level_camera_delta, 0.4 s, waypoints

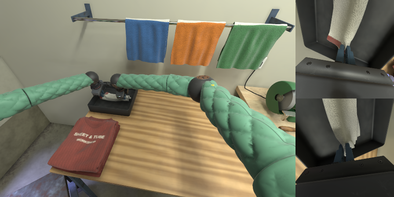R -175 672 770, 5 94 34, 14 -34 93, 8. L -346 671 796, 4 94 34, -13 34 -93, 7. Base. Head 0 41. Camera 1532, 0 67 75, 100 0 0

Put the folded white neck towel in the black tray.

R496531473503500500498 L495530473503500499498 B500500500 E501500
